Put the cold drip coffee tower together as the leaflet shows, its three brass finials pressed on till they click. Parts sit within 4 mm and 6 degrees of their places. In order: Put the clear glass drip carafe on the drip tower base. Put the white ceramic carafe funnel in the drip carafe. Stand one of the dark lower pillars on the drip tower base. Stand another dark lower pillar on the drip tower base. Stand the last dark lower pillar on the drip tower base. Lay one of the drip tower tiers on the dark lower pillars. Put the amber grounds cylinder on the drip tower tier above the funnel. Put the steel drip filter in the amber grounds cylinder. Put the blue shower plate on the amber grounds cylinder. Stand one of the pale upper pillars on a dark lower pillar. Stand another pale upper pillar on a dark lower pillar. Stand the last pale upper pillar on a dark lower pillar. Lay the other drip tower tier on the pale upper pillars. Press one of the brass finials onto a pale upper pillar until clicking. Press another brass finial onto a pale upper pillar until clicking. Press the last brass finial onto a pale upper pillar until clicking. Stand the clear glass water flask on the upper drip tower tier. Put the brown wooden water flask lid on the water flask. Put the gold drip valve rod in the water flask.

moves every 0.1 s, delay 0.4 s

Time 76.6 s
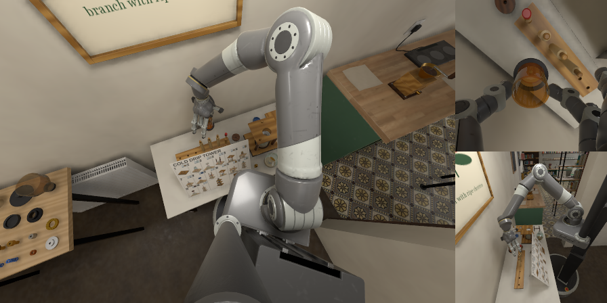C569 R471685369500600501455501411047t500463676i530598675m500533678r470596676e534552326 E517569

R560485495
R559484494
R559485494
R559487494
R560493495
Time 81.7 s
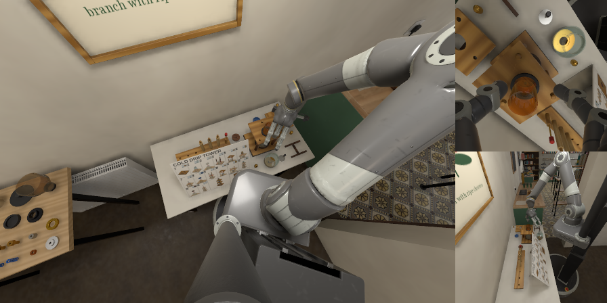C569 R566683353500600500463501407068t500453676i530622659m500544678r470622659e581536294 E517569

R520549483500490499500
R512547489500491499500
R507542495500493499500
R503532498500496499500
R501520500
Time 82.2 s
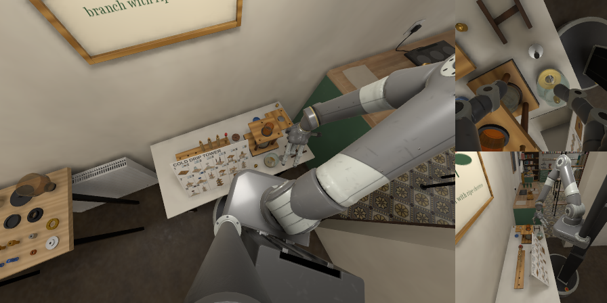C569 R585702337499600500484500401068t500453676i530625657m500544678r470625657e594544294 E517569

R500508500
R500502500
hold
hold
hold
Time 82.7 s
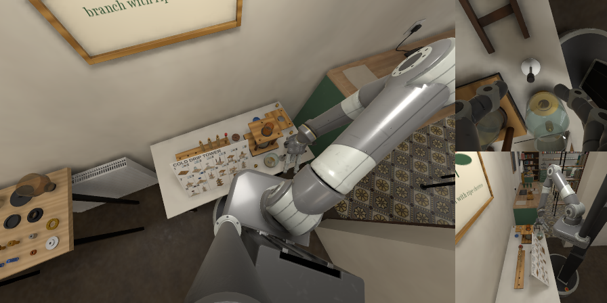C569 R589722333499600500495500400068t500453676i530625657m500544678r470625657e595557310 E517569

R500504501t500504500m500496500
R501509501t500512500m500488500
R501512501t500512500m500488500
R500512500t500512500m500488500
R499511500t500501500m500498500
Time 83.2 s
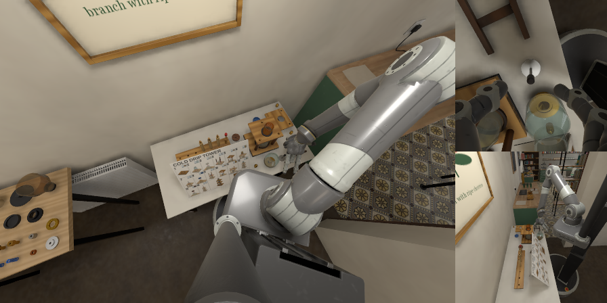C569 R589723333500600500495500400068t500453676i530625657m500544678r470625657e594557312 E517569

R500509500t500506499i500498502m500491498r500497503
Rt500505500i500499500m500496500r500501500
hold
Rt500501500i500501499r500501499
Rt500506499i500502499m500490498r500498502
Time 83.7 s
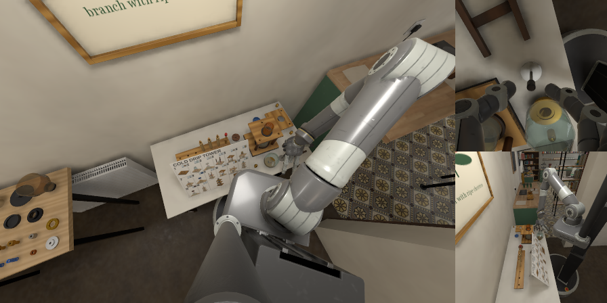C569 R589729333500600500495500400042t500466676i530625657m500531678r470625657e590562319 E517569

Rt500504500i500505496m500496500r500501499
Rt500504500m500496500
R500500500t500504501m500497501
Rt500504500
Rt500504500m500496500
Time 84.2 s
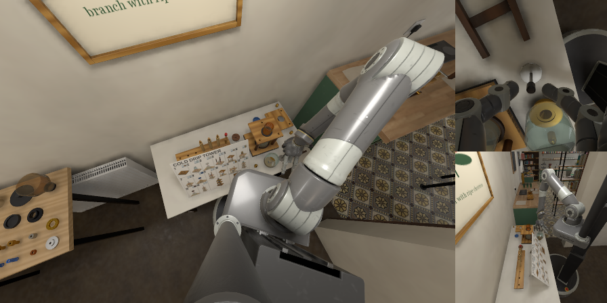C569 R589730333500600500495500400031t500470675i530621660m500525678r470623658e588563320 E517569

Rt500505500m500495500
Rm500495500
Rt500504500m500495500
Rt500505500m500495500
Rt500502499m500496498r500501499
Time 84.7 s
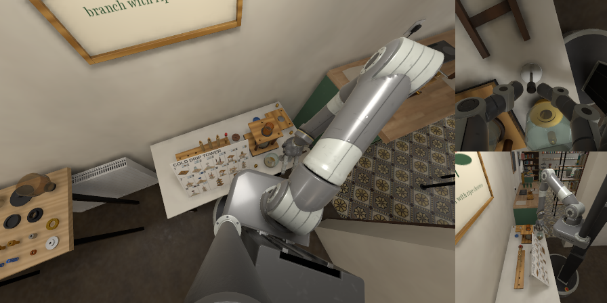C569 R589730333500600500495500400019t500477676i530624657m500518678r470623658e588563321 E517569

Rt500505498i500497503m500491496r500498501
Rt500508496i500493506m500486493r500494505
R500499500i500493506m500486494r500492506
R500492500t500509497i500492506m500486494r500493505
R500483500i500492506r500496503
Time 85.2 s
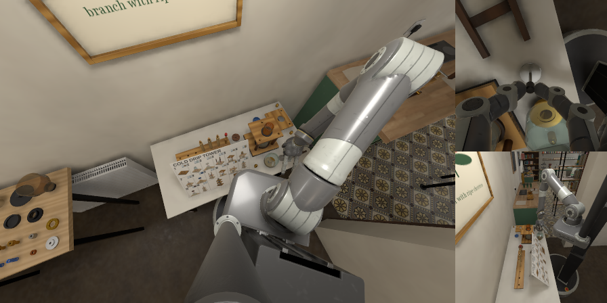C569 R589730333500600500495500400010t500481676i530624657m500514679r470623658e588563321 E517569

R500471500500502500500i500492506r500499501
R498459500500504500500i500492505
R497449502500505500500i500493505
R496445503500505501500i500494503
R494443505500506501500
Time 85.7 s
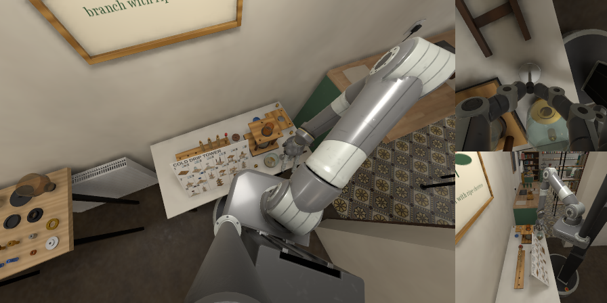C569 R589726333500600500495500400009t500481675i530614666m500513678r470608670e592560315 E517569

R491443507499507501500
R486445510499507501500i500495502r500499500
R482447515500506501500i500494503
R477452521500506501500i500493503r500499501e483484478
R470458526500507501500i500495502r500495503e487491489
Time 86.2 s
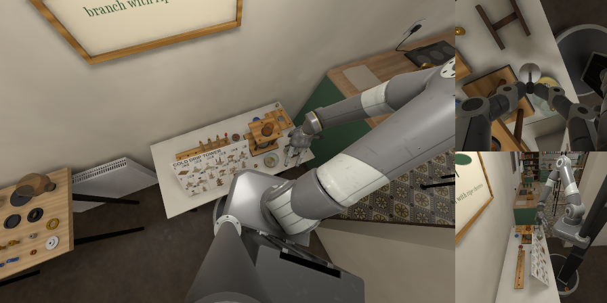C569 R587699335501600501485501401009t500482675i530603673m500513678r470609670e593541291 E517569

R464469531499507501500e487496505
R459480535499506501500r500498501
R459490535500505501500r500498501
R465496530501504501500
R477503520
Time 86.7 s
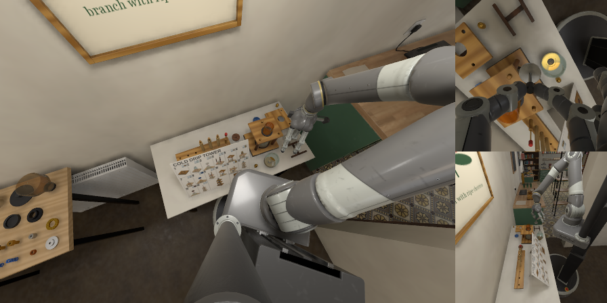C569 R576671344501600501473501404009t500482675i530596676m500513678r470606671e582529277 E517569

R488509510r500498501
R495507504500500500500
hold
hold
Rr500498501
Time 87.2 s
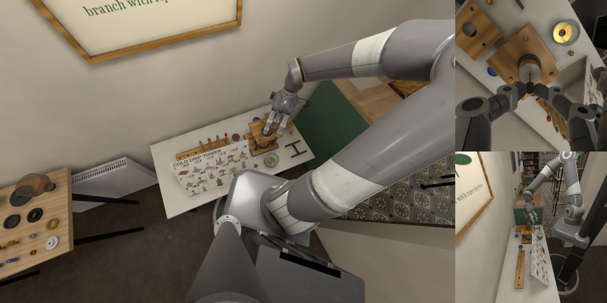C569 R557665360500600500465500406009t500482675i530595676m500513678r470602673e578531288 E517569

hold
R500502501
R500503501499500501500
R500504501
R500505500
